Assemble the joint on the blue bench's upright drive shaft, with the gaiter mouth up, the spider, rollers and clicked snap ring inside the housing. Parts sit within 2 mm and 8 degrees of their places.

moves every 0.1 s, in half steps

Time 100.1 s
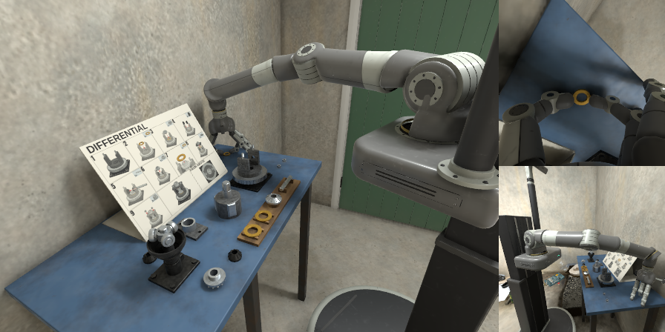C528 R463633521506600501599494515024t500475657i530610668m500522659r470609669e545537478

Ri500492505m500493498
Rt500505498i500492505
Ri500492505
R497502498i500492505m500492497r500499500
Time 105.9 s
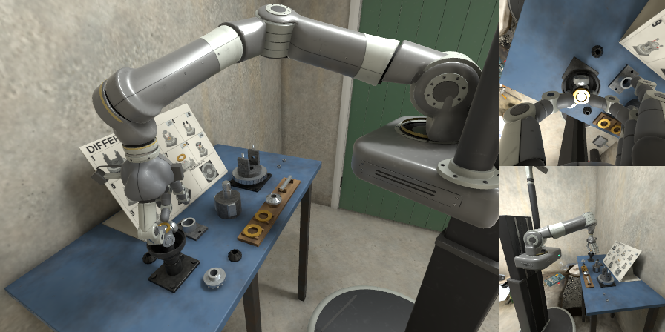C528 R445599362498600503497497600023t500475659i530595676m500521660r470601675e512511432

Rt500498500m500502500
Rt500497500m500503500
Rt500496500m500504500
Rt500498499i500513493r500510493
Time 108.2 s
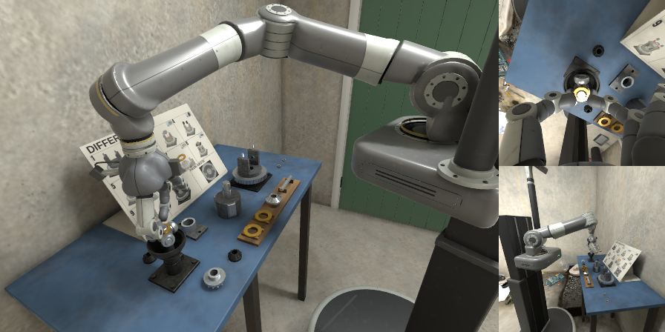C528 R445598362500600500497500600017t500479658i530625657m500519660r470624658e512511432

R500518500
R500520500
R500518500
R500522500t500499501
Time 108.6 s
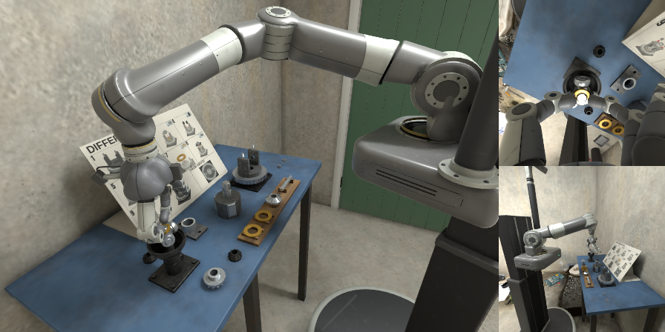C528 R445600362500600500497500600017t500479656i530625657m500520658r470625657e512512432

R502526501t500502500i500499501m500496500r500499501
R502530501t500507498i500496504m500488496r500494505
R502530501t500513495i500493506m500478490r500493506
Rt500519491i500491507m500470483r500493506
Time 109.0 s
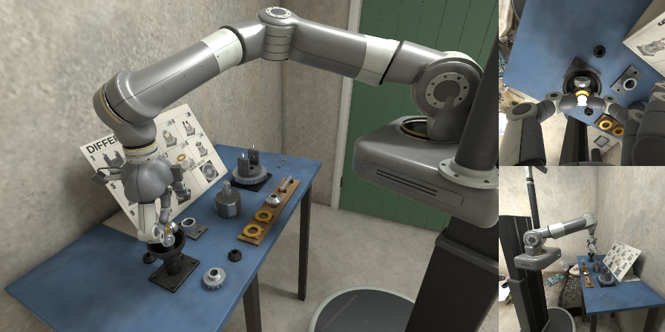C528 R445600362499600500497500600013t500482654i530620661m500517655r470619661e512513432

R500528503i500492506m500471484r500492506
Rt500517493i500492506m500472485r500492506
Rt500515494i500492505m500474487r500492506
Rt500513495i500492505m500477489r500492505
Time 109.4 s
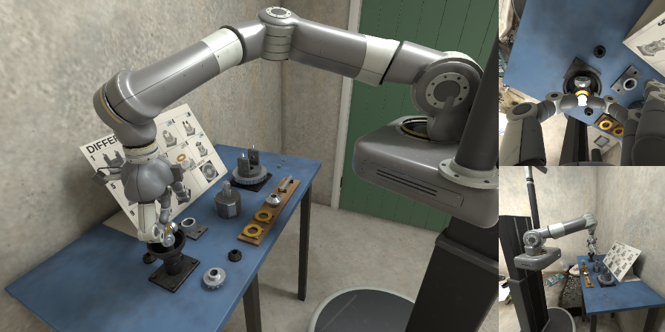C528 R445600362499600500497500600012t500482654i530610668m500518656r470611668e512513432

Rt500511496i500492505m500480491r500492505
R500522503t500506498i500499501m500489496r500498501
R500508503t500501500i500505497m500499500r500505497
R500494503t500500499e499504502
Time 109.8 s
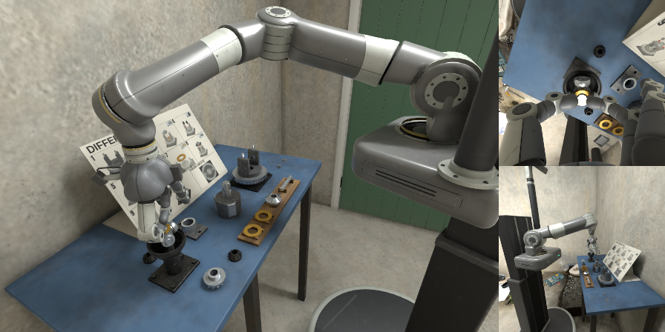C528 R445600362500600500497500600012t500482654i530609669m500516656r470609669e512512432

R502482501t500500499e502496501
R500478500t500498500i500503498m500500501r500503498
R500486500t500497502i500508494m500502502r500508494
Rt500496503i500510492m500503503r500510492
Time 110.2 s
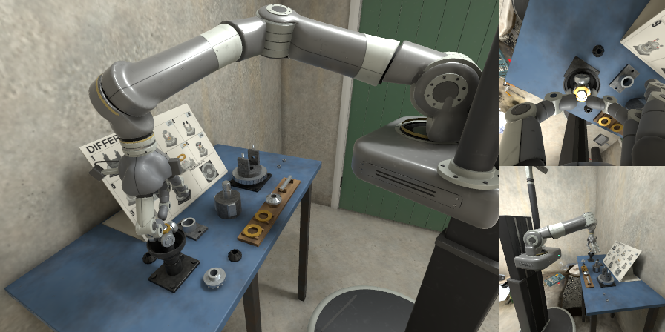C528 R445597362500600500497500600014t500480654i530615665m500517657r470615665e513511432

Rt500497503i500510492m500503503r500510492
Ri500507494r500507494
Rt500499502
Rt500499501i500502498m500501501r500502498
hold
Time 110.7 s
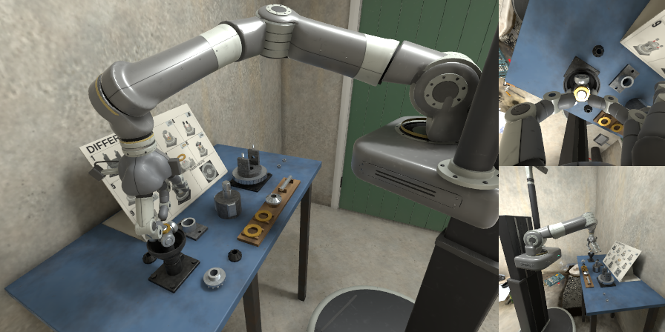C528 R444597362500600500497500600019t500478657i530624657m500520660r470624658e512511432

Ri500501499r500501499
Rr500501499
hold
R500506500
R502514501
R502520501
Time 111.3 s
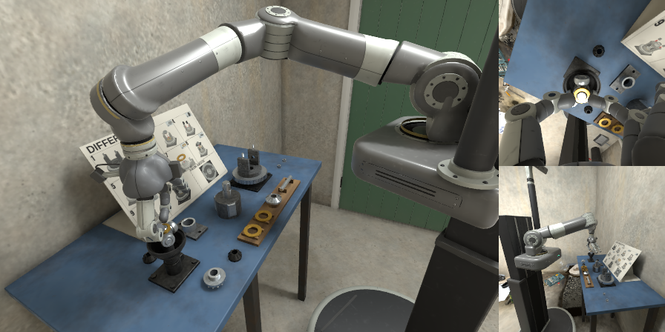C528 R445599362500600500497500600019t500477657i530624657m500520660r470625657e512512432

R502522501
R500522500t500500501
R500528500
R502534501t500502501i500499501m500496500r500499501
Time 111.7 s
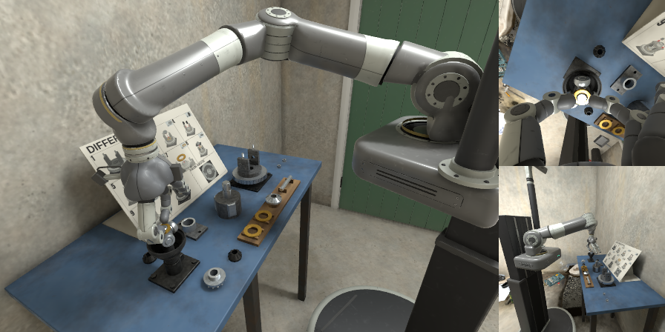C528 R445600362499600500497500600020t500478655i530624657m500521657r470625657e512513432

R500538503t500507498i500495504m500487496r500493506
R500540503t500514495i500493506m500477490
Rt500520491i500492506m500468482r500492506
Rt500519492i500492506m500469483r500492506
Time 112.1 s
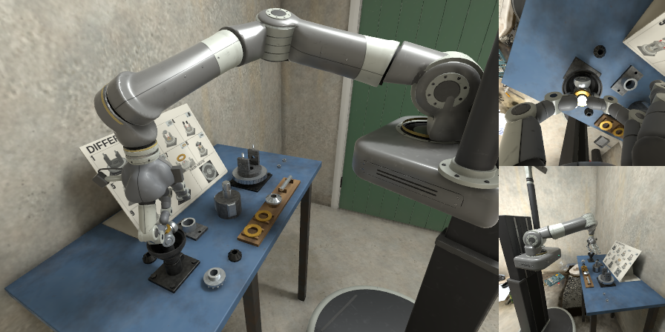C528 R445601362499600500497500600013t500481653i530617663m500518654r470617663e512513432

Rt500517493i500492506m500471484r500492506
Rt500515494i500492505m500473487r500492505
Rt500513496i500492505m500476490r500492505
Rt500510498i500492505m500480493r500492505
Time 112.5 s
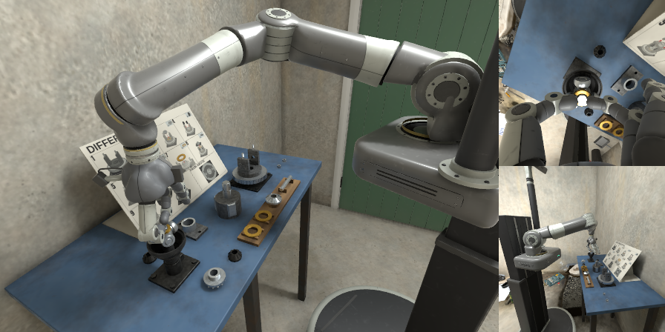C528 R445601362499600500497500600013t500481653i530608669m500518655r470607670e512513432

R500528503t500505499i500498501m500489497r500499501
R500518503t500500499i500504497m500499500r500504497
R500508503t500500499
R502498501
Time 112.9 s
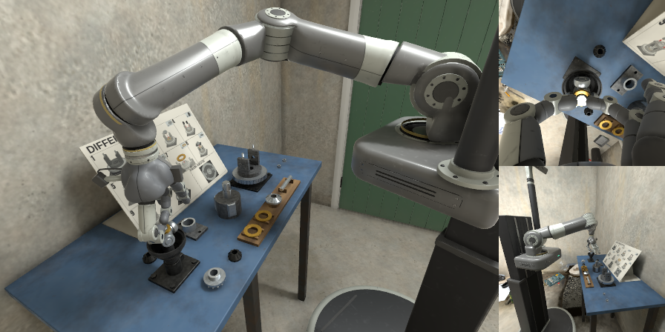C528 R445601362500600500497500600013t500481652i530610668m500517654r470609668e512513432

R500486500t500501500i500502499r500502499
R500476500e502494501
R500478500t500498502i500505497m500501502r500506497
Rt500496504i500508495m500503504r500509493
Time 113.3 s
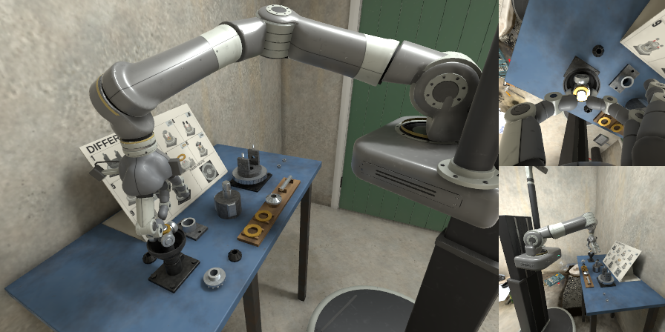C528 R445597362500600500497500600014t500481653i530613666m500517656r470614666e512511432

Rt500496504i500511493m500504504r500510492
Rt500497503i500509494m500503503
Rt500498502i500506495m500502502r500503497
Rr500504497
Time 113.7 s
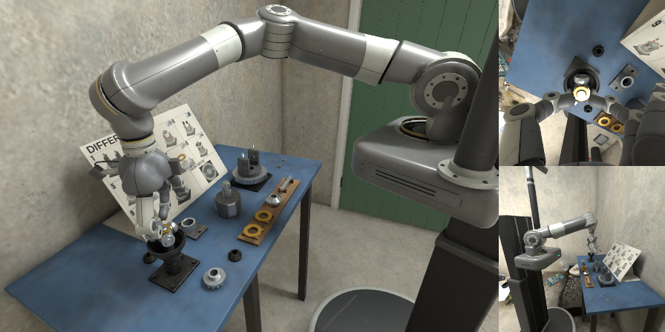C528 R445597362500600500497500600021t500477657i530623659m500521659r470616665e512511432

Rt500499501m500501501
Ri500503497
Rr500505496
Rr500505495
Ri500504496
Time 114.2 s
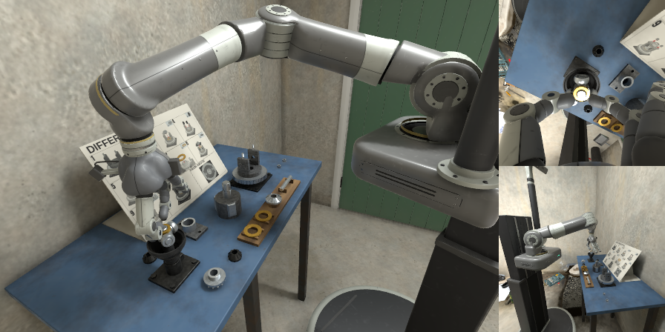C528 R445597362500600500497500600022t500476657i530622660m500521660r470621660e512511432

R500490500t500505500i500503497m500495500
R500476500
R488474499500498500500m500495500
R470484498t500504500m500495500
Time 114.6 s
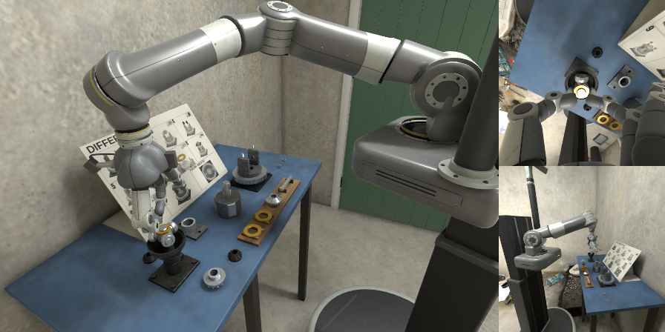C528 R443592362500600500496500600013t500481657i530621660m500517660r470619662e513509431

R456502496500496500500m500495500
R452518495500496500500t500503500m500495500
R461524496500496500500t500504500m500495500
R476524500t500504500m500495500
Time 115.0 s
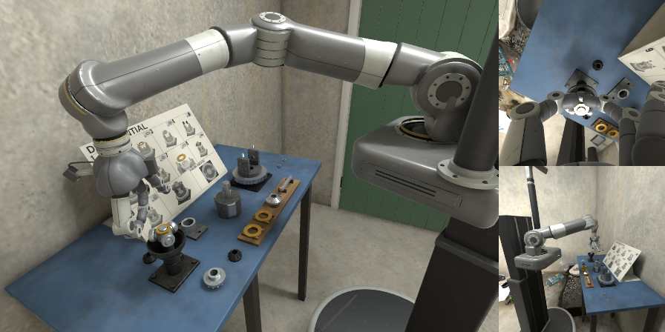C528 R433596361501600500493500600004t500484658i530621660m500511660r470619662e509515424

R489516502502498501500t500504500m500495500
R497506500t500504500
R500508500t500504500
R500524500499500502500t500505500
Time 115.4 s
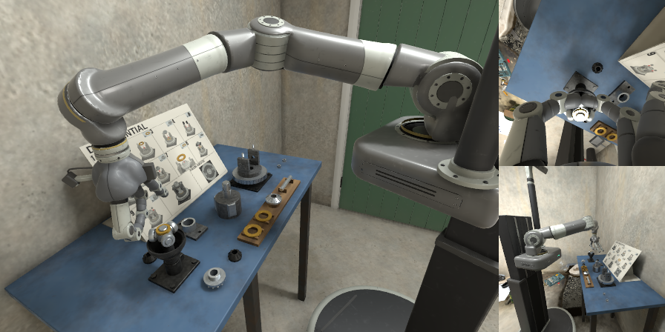C528 R432599361500600500492500600000t500487658i530621660m500508661r470619662e508517423

R499534502t500501499i500503497m500497498r500505496
R502536501t500501498i500499500m500496497r500502499
R503526500t500501498i500498501r500499500e497520505
R506512502i500498501m500496498r500497502
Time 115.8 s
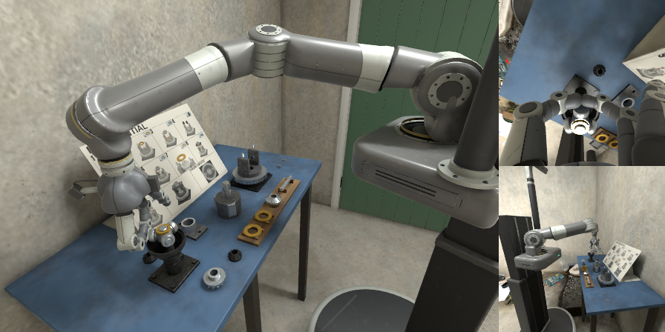C528 R433606361500600500492500600000t500488658i530616665m500507660r470619661e507521424

R509502501i500501499r500495504
R510498500i500503498r500493505
R509498501r500493505
R509500501t500501499i500503497
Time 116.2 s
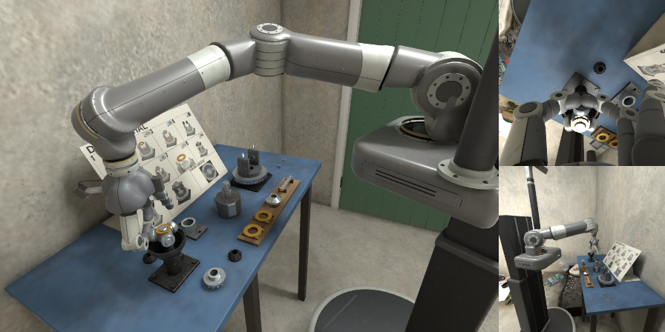C528 R434606362500600500492500600000t500488658i530616665m500507660r470612666e508520426

R504498501
R496494499t500505497i500502499m500491495
R493484500t500514491m500478485
R497472500t500521485i500502498m500468474r500496503
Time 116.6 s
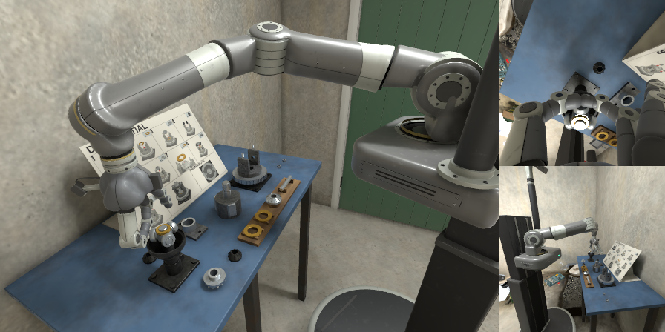C528 R434603362500600500492500600000t500488657i530616665m500505659r470611667e508520425

R500464500t500523483i500496503m500466469r500492505
R500462500i500492505m500466470r500492505
R500474500i500492505r500492504
R500490500i500493504r500493504
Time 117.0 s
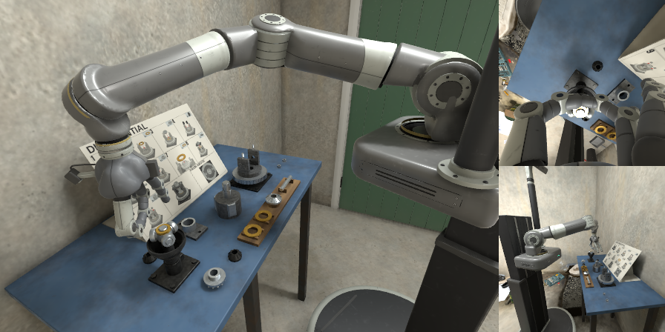C528 R434597361500600500492500600000t500490656i530607670m500505659r470602673e509516425

Ri500492505r500494503
Rt500519486i500492505m500470475r500491504
Rt500515489i500492505m500475480r500491504
Rt500511491i500491504m500480484r500491504
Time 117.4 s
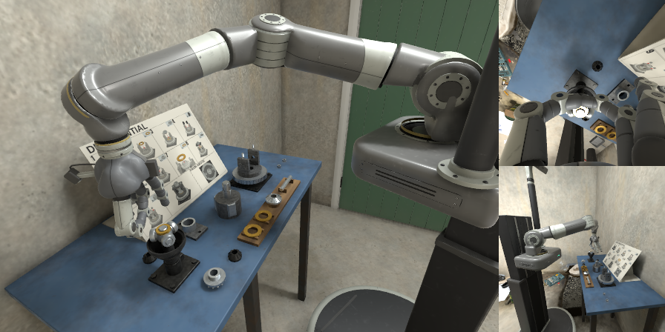C528 R434597361500600500492500600000t500489656i530599675m500505659r470593677e509516425

Rt500508494i500491504m500485489r500491503
Rt500504496i500491504m500491493r500491503
Rt500500498i500491504m500497497r500491503
Rt500497500i500494502m500503500r500492502
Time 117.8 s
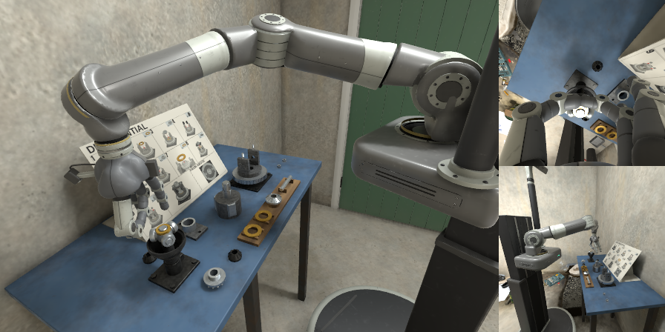C528 R434597361500600500492500600000t500487656i530588680m500506658r470582681e508516425

Rt500497501i500504498m500503501r500508497
R505490506500496500500t500495501i500509495m500505501r500514495
R513472517500492500500t500489502i500521489m500513502r500521491
R526468536500486500500t500482503i500529482m500521502r500525487
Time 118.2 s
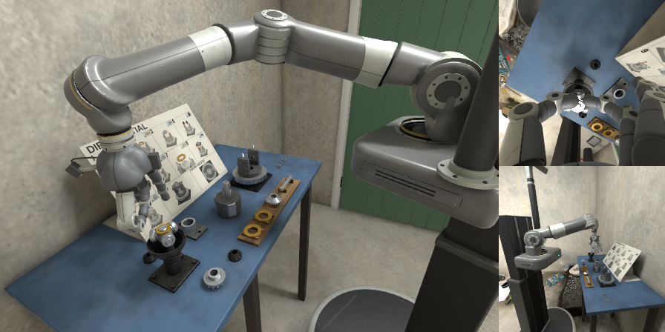C528 R436593364500600500487500599011t500480657i530601673m500515660r470597675e510514427

R542478557500480500500t500482502i500523486m500521501r500522487e531486567
R551492573498476499500t500488501i500516489m500514500r500518489e540498585
R553506580500474497500i500509493m500506500r500513491e543504585
R554516583501472498500t500499500i500506495m500501500r500510492e547510583
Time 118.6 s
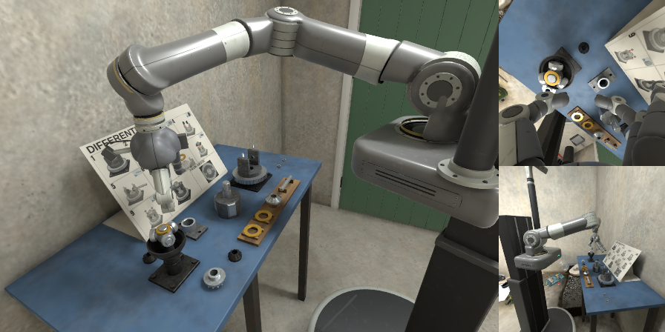C528 R447592380499600500469500595042t500466658i530622659m500531660r470620661e518512444

R553522580501470498500t500500499r500506495e549518579
R555522581500468497500t500501500m500499500e551522576
R554522583500468497500t500501500e555524574
R555516581501468498500e560524570
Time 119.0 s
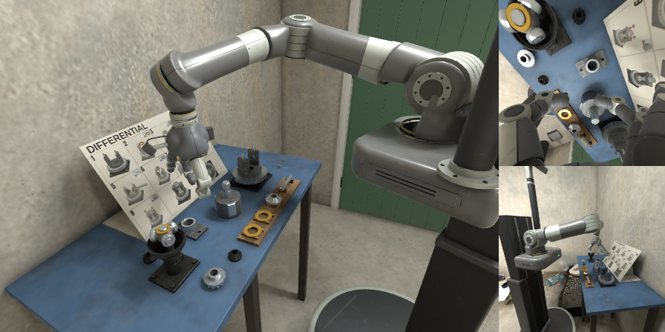C528 R459597399499600500446500584041t500467658i530624657m500531660r470625657e531517462

R558512581501468498500t500501500m500499500e565524567
R554510576500470497500t500501500e566522559
R550512568501474498500e562524551
R540516551501480498500
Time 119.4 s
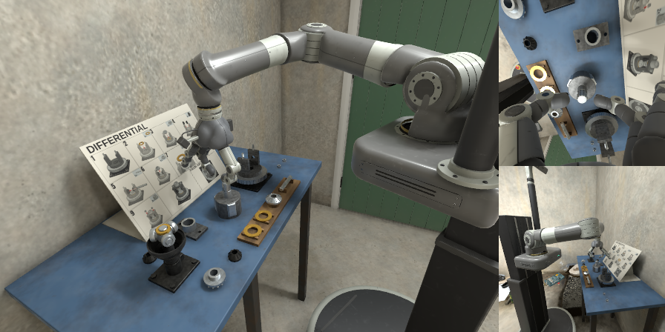C528 R471600415499600500429500570039t500468658i530624657m500530660r470625657e546522476

R527526531501486498500
R513526517501490498500
hold
hold
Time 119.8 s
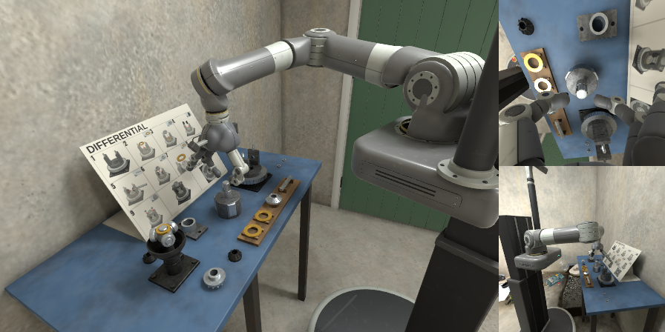C528 R473604418500600500425500566039t500468658i530624657m500530660r470625657e550526480

hold
hold
hold
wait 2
R500510503
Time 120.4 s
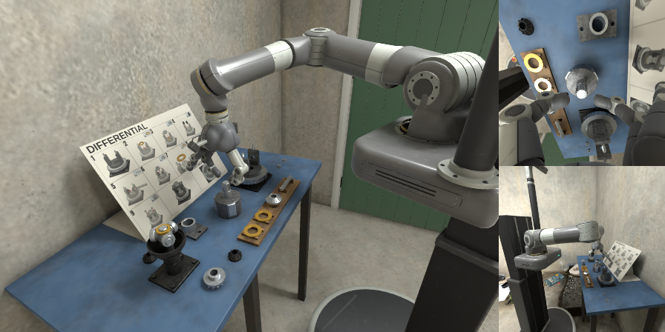C528 R473604418500600500425500566039t500468658i530624657m500530660r470625657e550526480

R502522504
R500532503
R500538500e499534504
R500538500
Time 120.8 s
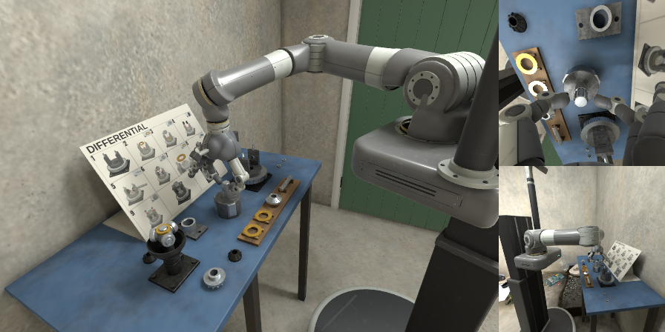C528 R473611418500600500425500566039t500468658i530624657m500530660r470625657e549531480

R500532500
R501524498
R501520498
hold
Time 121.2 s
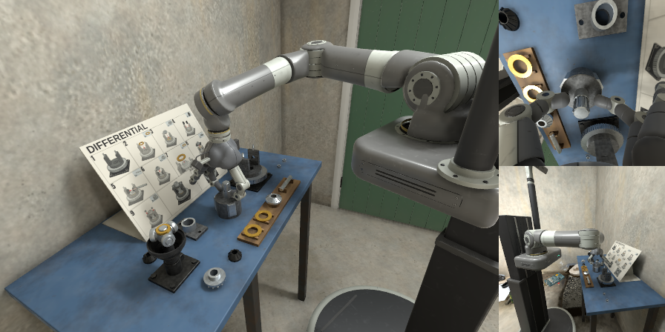C528 R473617418500600500425500566039t500468658i530624657m500530660r470625657e549535480

hold
Rt500504500m500495500
R502500501t500505500
Rm500495500
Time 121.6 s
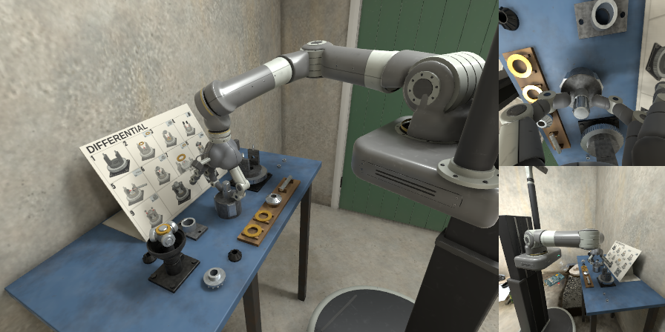C528 R473617418500600500425500566032t500471658i530624657m500526660r470625657e549535480

R500500500t500504500m500495500
Rm500495500
Rt500503500m500495500
Rt500503500m500495500
Rt500504500m500499500
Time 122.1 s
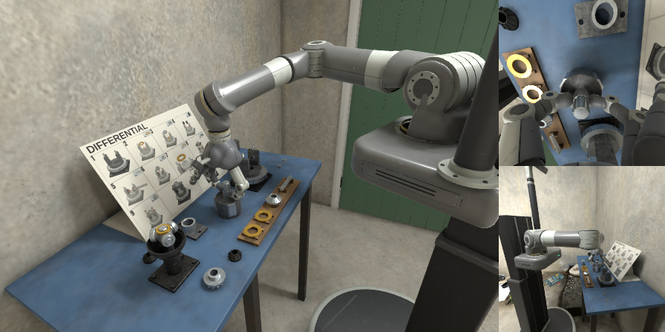C528 R473617418500600500425500566023t500474658i530624657m500521661r470625657e549535480

Rt500503498i500499500m500493497r500499501
Rt500512493i500494505m500478487r500496503
Rt500521486i500493506m500466475r500493506
Rt500523485i500492506m500463472r500493506
Rt500524485i500492506m500463472r500492506
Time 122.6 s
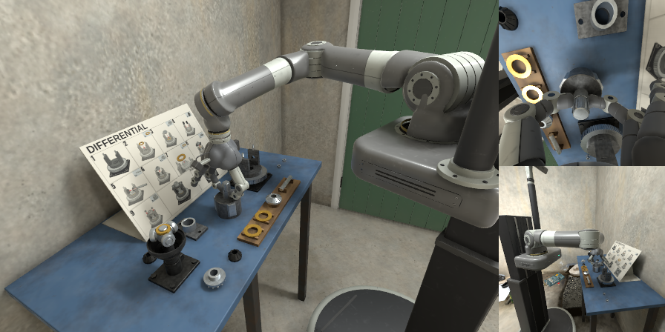C528 R473617418500600500425500566019t500477657i530618663m500519659r470619662e549535480

Rt500524486i500492506r500492506
Ri500492505m500462473r500492506
Ri500492505r500492505
Ri500492505m500462472r500492505
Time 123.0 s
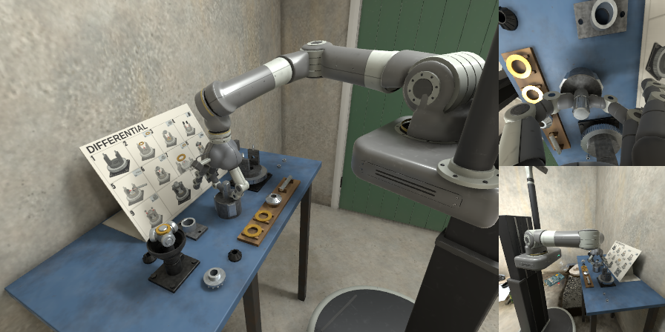C528 R473617418500600501425499566019t500477657i530608669m500519660r470610669e549535480

Ri500492505r500495503
Ri500492504r500494503
Ri500493504
R500496500
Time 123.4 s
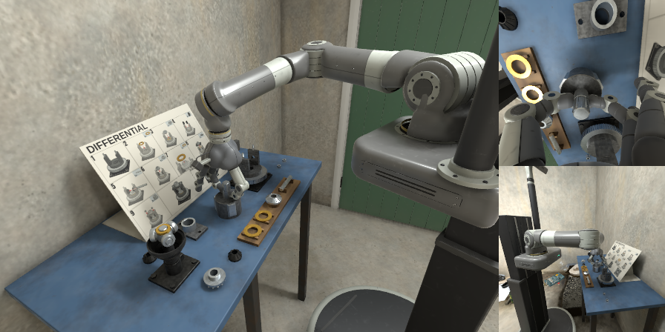C528 R473617418500600501425499566019t500477657i530599674m500519660r470602673e549535480

Ri500496502r500495502
hold
Rr500495502
hold
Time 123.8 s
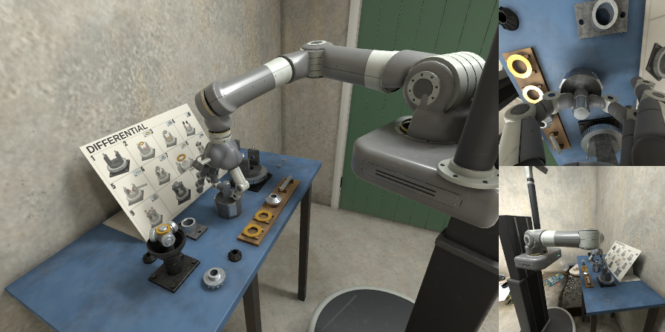C528 R473617418500600501425499566019t500477657i530595676m500519660r470596675e549535480

R499486502
R499466502e501480498
R496442492498498499500e496470495
R489416477500496500500e487456488
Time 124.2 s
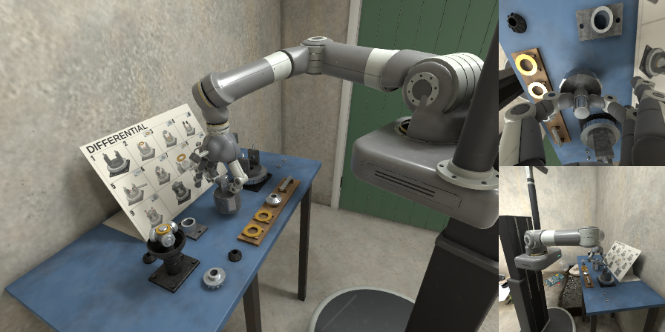C528 R473609417500600500424500565018t500477658i530595676m500519661r470595676e549532480

R478412459500494500500e470446473
R468424442500492500500e455448460
R463430432500490500500e446454452
R461432428500490500500e445456446
